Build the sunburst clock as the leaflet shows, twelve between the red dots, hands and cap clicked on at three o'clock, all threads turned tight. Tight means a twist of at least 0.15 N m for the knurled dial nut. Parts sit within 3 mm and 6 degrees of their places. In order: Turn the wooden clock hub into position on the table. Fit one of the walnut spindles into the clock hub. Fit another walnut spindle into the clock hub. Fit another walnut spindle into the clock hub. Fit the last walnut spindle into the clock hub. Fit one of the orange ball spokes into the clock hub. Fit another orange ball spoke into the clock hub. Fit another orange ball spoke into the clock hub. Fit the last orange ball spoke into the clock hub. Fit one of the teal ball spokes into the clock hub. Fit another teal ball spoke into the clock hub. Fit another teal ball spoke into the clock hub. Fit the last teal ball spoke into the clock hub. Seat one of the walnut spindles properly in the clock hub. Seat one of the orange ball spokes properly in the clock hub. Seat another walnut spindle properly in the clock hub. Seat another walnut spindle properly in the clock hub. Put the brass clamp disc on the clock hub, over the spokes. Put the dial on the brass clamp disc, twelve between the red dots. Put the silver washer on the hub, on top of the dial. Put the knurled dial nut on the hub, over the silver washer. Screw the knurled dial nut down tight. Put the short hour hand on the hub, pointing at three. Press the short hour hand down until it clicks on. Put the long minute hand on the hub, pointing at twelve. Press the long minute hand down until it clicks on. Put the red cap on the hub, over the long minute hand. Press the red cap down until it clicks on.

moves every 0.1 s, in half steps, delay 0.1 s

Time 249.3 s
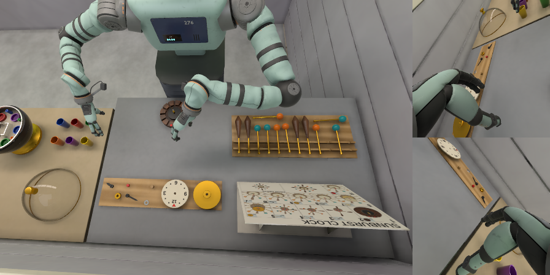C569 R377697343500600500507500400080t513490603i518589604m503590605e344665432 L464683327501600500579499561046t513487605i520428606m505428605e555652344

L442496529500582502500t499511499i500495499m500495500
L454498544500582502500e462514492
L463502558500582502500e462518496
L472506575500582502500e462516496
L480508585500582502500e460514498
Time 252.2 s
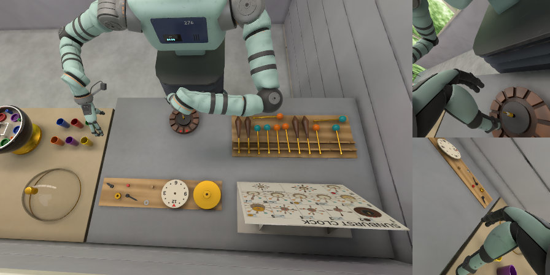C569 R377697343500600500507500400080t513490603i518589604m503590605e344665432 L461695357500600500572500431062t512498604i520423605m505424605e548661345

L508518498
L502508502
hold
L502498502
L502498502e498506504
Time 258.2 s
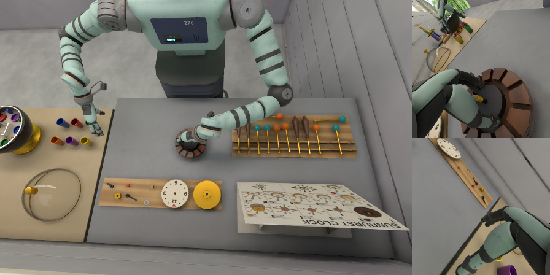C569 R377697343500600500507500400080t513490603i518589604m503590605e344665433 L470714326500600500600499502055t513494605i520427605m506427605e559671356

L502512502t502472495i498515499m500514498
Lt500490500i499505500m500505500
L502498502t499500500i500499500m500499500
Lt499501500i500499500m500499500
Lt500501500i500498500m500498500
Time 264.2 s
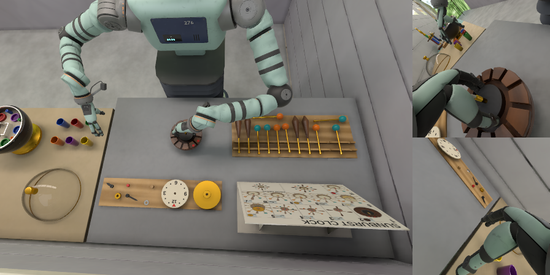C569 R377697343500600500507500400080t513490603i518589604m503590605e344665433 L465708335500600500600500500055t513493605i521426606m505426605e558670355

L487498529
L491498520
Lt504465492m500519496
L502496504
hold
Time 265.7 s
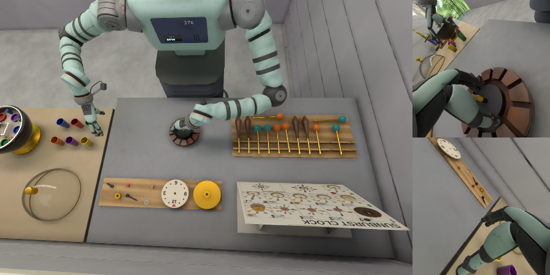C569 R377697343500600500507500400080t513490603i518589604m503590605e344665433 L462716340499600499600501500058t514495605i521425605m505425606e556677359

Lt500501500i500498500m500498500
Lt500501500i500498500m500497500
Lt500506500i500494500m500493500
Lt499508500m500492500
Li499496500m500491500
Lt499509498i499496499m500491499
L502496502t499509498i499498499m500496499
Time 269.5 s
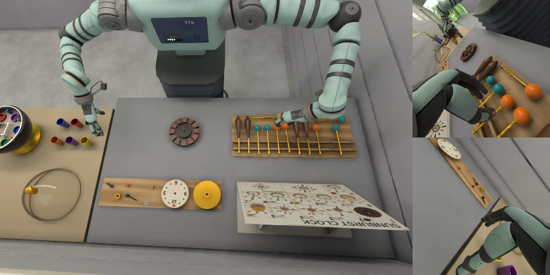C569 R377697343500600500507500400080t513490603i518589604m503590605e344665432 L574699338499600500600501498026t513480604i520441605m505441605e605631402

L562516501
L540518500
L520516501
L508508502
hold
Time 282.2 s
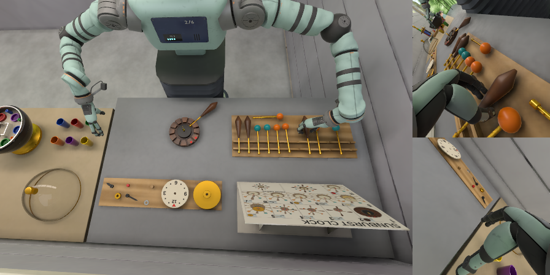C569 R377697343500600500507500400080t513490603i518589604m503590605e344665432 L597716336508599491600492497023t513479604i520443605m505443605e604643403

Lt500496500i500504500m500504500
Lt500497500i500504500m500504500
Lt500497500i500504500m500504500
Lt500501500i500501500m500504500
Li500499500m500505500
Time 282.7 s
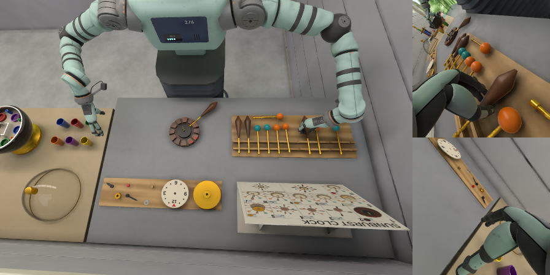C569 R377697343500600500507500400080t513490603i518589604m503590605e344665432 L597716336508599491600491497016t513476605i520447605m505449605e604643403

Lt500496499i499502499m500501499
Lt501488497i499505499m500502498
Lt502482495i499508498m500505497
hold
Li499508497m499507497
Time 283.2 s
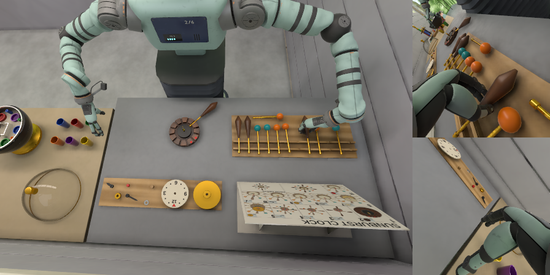C569 R377697343500600500507500400080t513490603i518589604m503590605e344665432 L597716336508599491600491497013t513473604i520447605m506449605e604643403

hold
hold
L500484502
L498472502
L494462502500502500500
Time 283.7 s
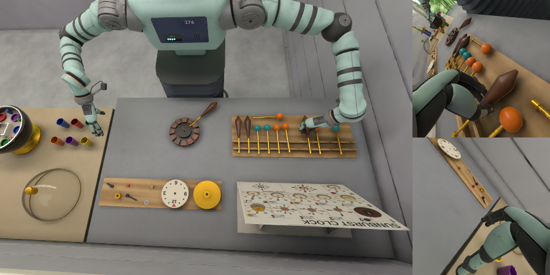C569 R377697343500600500507500400080t513490603i518589604m503590605e344665432 L597713336508599491600491497012t513474604i520448605m505449604e604641403

L486458499500508502500
L454466494502528502500
L419476488502550502500
L397486483502564502500
L385490480502570502500
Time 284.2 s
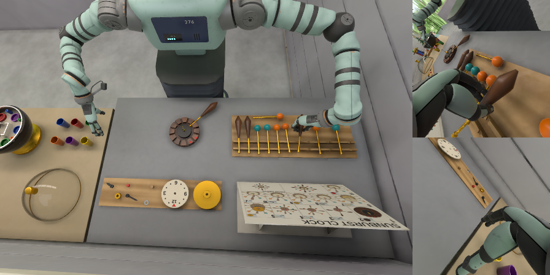C569 R377697343500600500507500400080t513490603i518589604m503590605e344665432 L581706334504599490593493464012t513474604i520448605m505449604e603641396

L381492480502572502500
L381494482502572502500
L381494480502572502500
L381494480504572502500
L381496480504572500500
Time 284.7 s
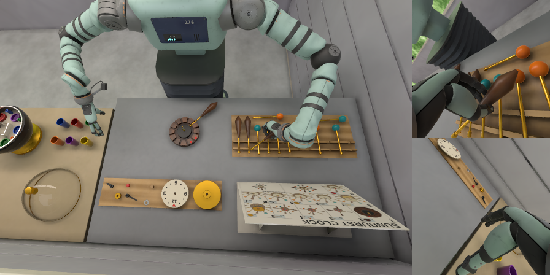C569 R377697343499600500507500400080t513490603i518589604m503590605e344665432 L548705328496600493548496412012t513474604i520448605m505449604e590651372

L381496480502572500500
L379496480502572500500
L379498480502572500500e390492408
L379498482502572500500e382474414
L383500482500572500500e374466426
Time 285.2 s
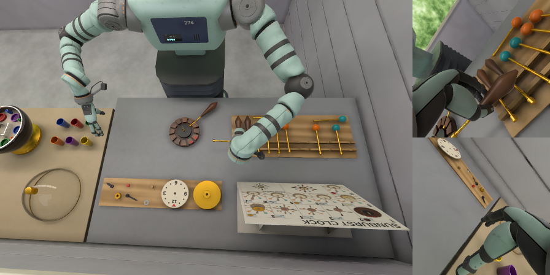C569 R377697343500600500507501400080t513490603i518589604m503590605e344665432 L514706322494600500480499402012t513474604i520448605m505449604e562651346

L391502482500566500500e371470445
L403506485500558498500e376480464
L421510488500548500500e393488479
L438514491498538500500e416500492
L462516494498524500500
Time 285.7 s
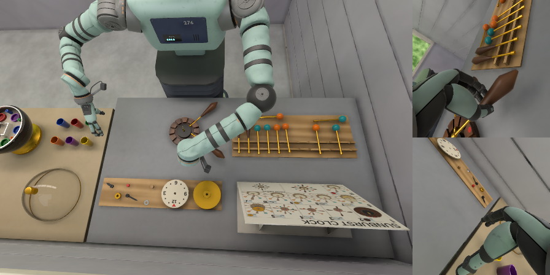C569 R376697343500600500507500400080t513490603i518589604m503590605e344665433 L489709317497600503433500426012t513474604i520448605m505449604e531645337

L482516499500512502500
L494508502498506502500
hold
hold
hold
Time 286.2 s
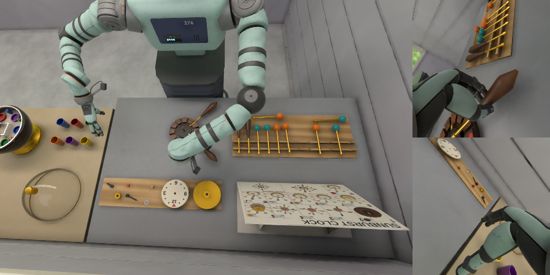C569 R377697343500600500507500400080t513490603i518589604m503590605e344665433 L486711317496600503429499430012t513474604i520448605m505449604e528648338

hold
hold
L506498500
hold
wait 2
L502508502502500500500
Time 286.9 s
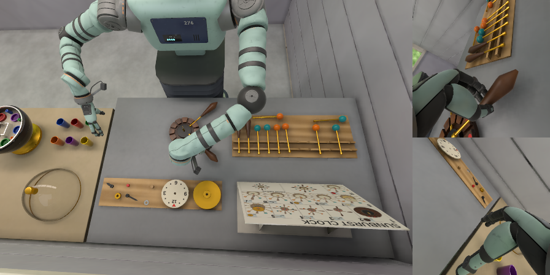C569 R377697343500600500507500400080t513490603i518589604m503590605e344665433 L487711316496600503429499430012t513474604i520448605m505449604e528648338

L500520500
L500524500500498502500
L502520502t500489496i499506498m500504498
L504510504500500500500t500496499i500502500m500501500
L502500502t500501500i500499500m500499500
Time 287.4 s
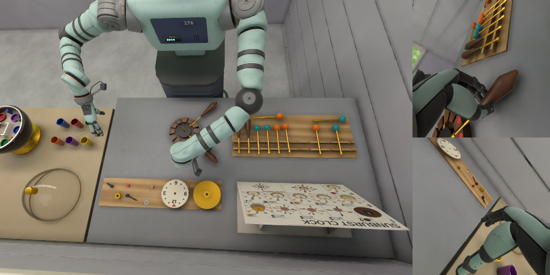C569 R377697343500600500507500400080t513490603i518589604m503590605e344665433 L487717316496600504429500429013t512474604i520448605m505449604e527652339

Lt500501500i500499500
Lt500502500i500498500m500498500
Lt500502500i500497500m500497500
Lt500504500i500496500m500496500
Lm500495500
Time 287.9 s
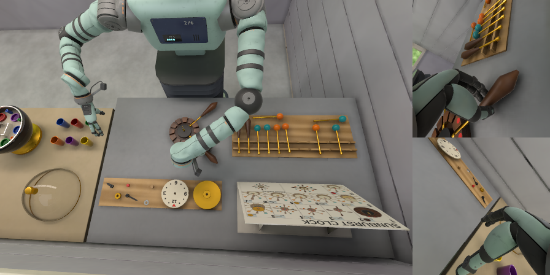C569 R377697343500600500507500400080t513490603i518589604m503590605e344665433 L487717316496600504429500429020t512477604i520444605m505446605e526652339

hold
Li500499500
Li500499500m500498500
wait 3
L502486502
L502474502
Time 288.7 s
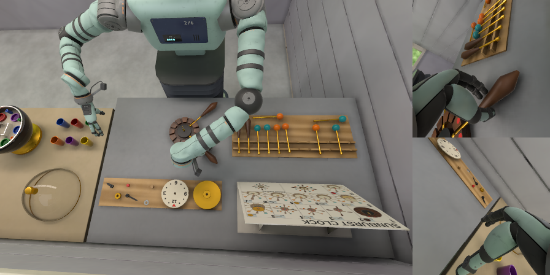C569 R377697343500600500507500400080t513490603i518589604m503590605e344665433 L487717316496600504429500429026t512480604i520442605m505441605e527651339

L504462502
L510454504500504500500
L533452516500516500500e539452488
L563458529498530500500e567444491
L588472540498540498500e586454500
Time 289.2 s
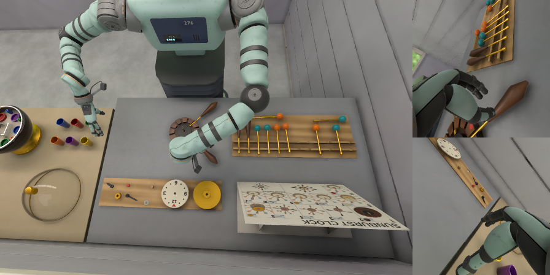C569 R377697343500600500507500400080t513490603i518589604m503590605e344665433 L491706318496600503423499436026t512480604i520442605m505441605e537640336

L602484547498548498500e594466511
L608492549498550498500e597476521
L606496549498550496500
L598500547500546496500
L586500540500542498500
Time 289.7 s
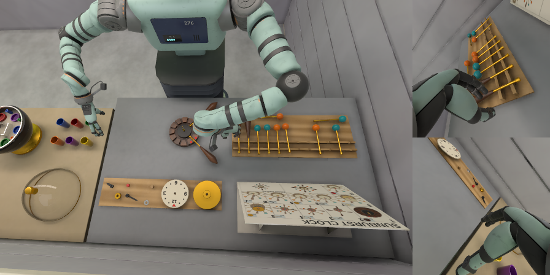C569 R377697343500600500507500400080t513490603i518589604m503590605e344665433 L518703331499600501403499475026t512480604i520442605m505441605e563635343

L572500534498534498500
L557500527498526498500
L541502518500520500500
L525502513500512500500
L512500507
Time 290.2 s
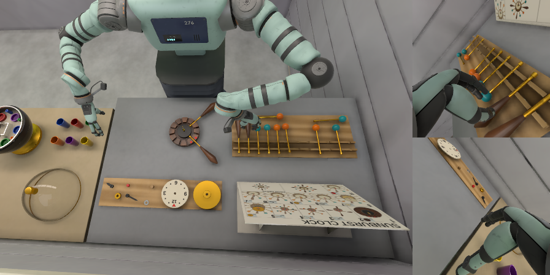C569 R377697343500600500507500400080t513490603i518589604m503590605e344665432 L534704338499600500400499502026t512480604i520442605m505441605e578636353

L504498502
hold
hold
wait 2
L498516502
L496532502498502500500
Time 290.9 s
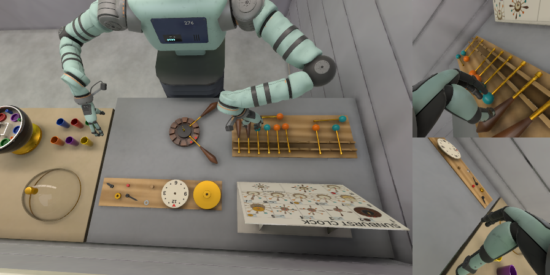C569 R377697343500600500507500400080t513490603i518589604m503590605e344665432 L535705338500600500400500503026t512480604i520442605m505441605e578637353

L496536502
L498534504500500500500
L500530504
L502524502
L502514502
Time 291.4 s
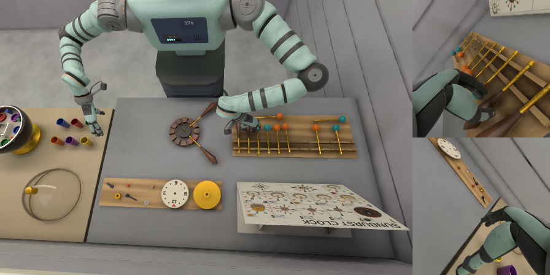C569 R377697343500600500507500400080t513490603i518589604m503590605e344665432 L534714339500600500400500503026t512480604i520442605m505442604e576645354

Lm500499501
L502500502
Lt501497500i500502500m500500501
Lt501495500i500504500m500504501
hold
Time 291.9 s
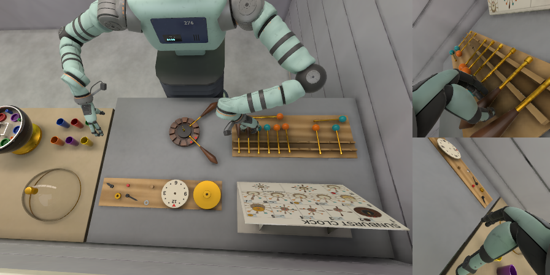C569 R377697343500600500507500400080t513490603i518589604m503590605e344665432 L534716339500600500400500503021t513478604i520443605m505444605e576646354

Lt500496500i500504500m500504500
Lt500496500i500504500m500505500
Lt500501500i500504500m500501500
Li500504500
Li500505500
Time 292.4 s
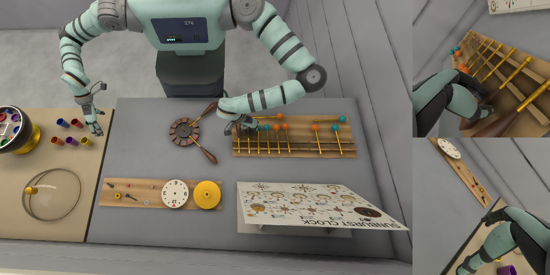C569 R377697343500600500507500400080t513490603i518589604m503590605e344665432 L534716339500600500400500503016t513477605i520449605m505447606e576646354

Lt500495499i500501500m500503499
Lt501489498i499502499m500505498
Lt501490498i499501499
Lt501490497i499503498m500505498
Lt501490497i499504498m500506498
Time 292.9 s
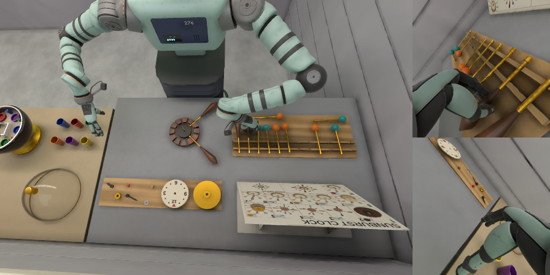C569 R377697343500600500507500400080t513490603i518589604m503590605e344665432 L534716339500600500400500503014t513475604i520449605m505448605e576646354

Lt501489496i499505498
Lm499507497
Lt500488497
L502486502
L500474502
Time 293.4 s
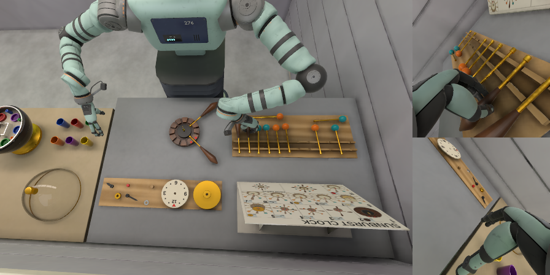C569 R377697343500600500507500400080t513490603i518589604m503590605e344665432 L534715339500600500400500503013t513474604i520450605m505448605e576646354

L500462502t501487496e502476496
L496450502m500507497e498466492
L474438509500494500500i499505499
L447434517500486500500t501486496i499506499m500508497
L419444524500480500500t501485495i499507498
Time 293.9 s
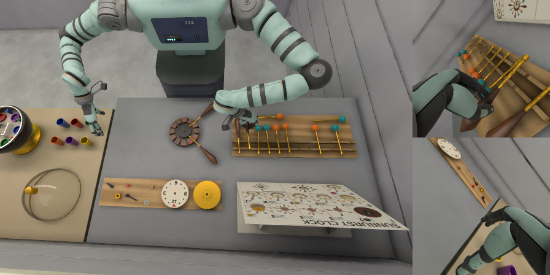C569 R377697343500600500507500400080t513490603i518589604m503590605e344665432 L528701340500600499400500499013t513474604i519449605m505448605e572633348

L396458529500474500500
L386472532502472500500m500509496
L384482534502472500500
L384490536500470500500e383500472
L384494536500470502500
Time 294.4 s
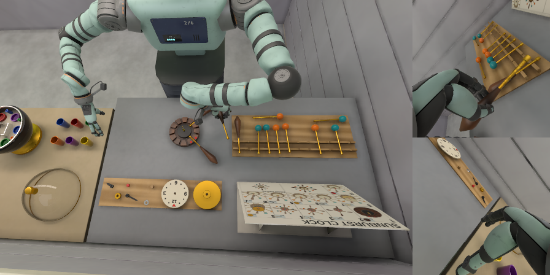C569 R377697343500600500507500400080t513490603i518589604m503590605e344665432 L498694348501600499404501473012t513474604i520450605m506448605e540626335

L384496536500472502500
L384498534500472502500
L384502534500470502500
L384506536500470504500
L384512536500472504500
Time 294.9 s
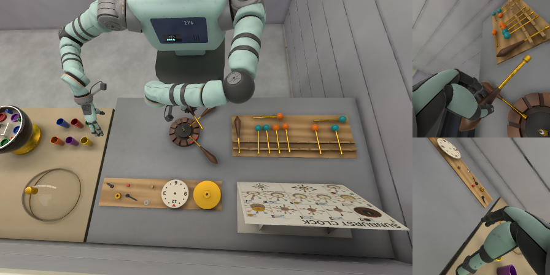C569 R377697343500600500507500400080t513490603i518589604m503590605e344665432 L466695357501600499414501448012t513474604i520450605m506448605e511628337

L388522534500472502500
L400532531500474502500
L417542526500480504500
L441548519500486504500
L463548514498490504500
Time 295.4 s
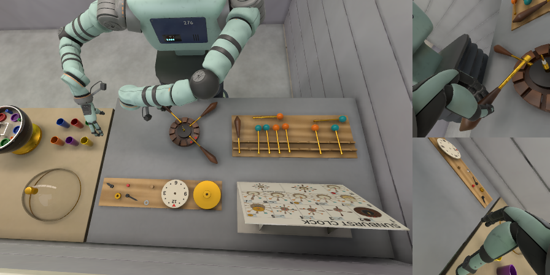C569 R376697343500600500507500400080t513490603i518589604m503590605e344665432 L441705364502600500427501432012t513474604i520450605m506448605e489638347

L482538507498494502500
L494526504e493534514
L500512502500500502500
hold
L502498502
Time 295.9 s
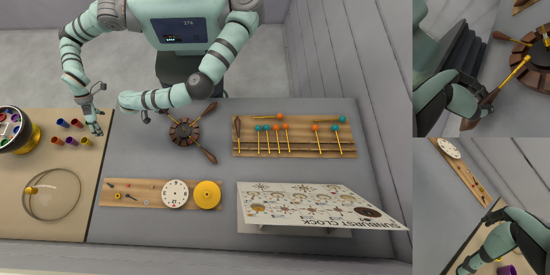C569 R377697343500600500507500400080t513490603i518589604m503590605e344665432 L439712365501600499428500430012t513474604i520450605m506448605e487645349

hold
L502500502
L500508502502504502500
L500518504504508504500
L502520504
L502518500t500488496i500504498m499507497
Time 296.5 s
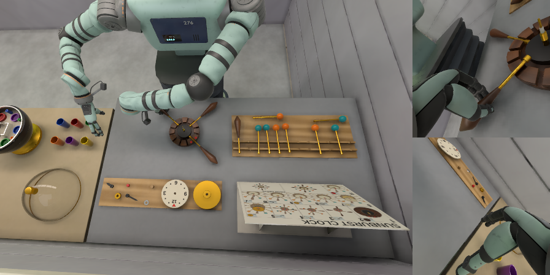C569 R377697343500600500507500400080t513490603i518589604m503590605e344665432 L438715365499600501426500433012t513474604i520450605m506448605e487648351

Lt500496499i500501499m500502499
L502500502t500501500i500499500m500499500
Lt500501500m500499500
Lt500502500i500498500m500498500
Lt500502500i500498500m500498500
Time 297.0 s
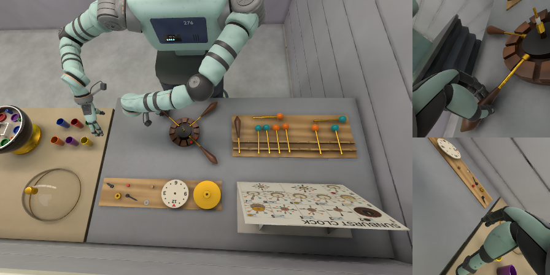C569 R377697343500600500507500400080t513490603i518589604m503590605e344665432 L438717365499600501426500433016t513476605i520448605m506447606e487649351

Lt500505500i500494500m500494500
hold
Lt500502500
Li500498501
hold
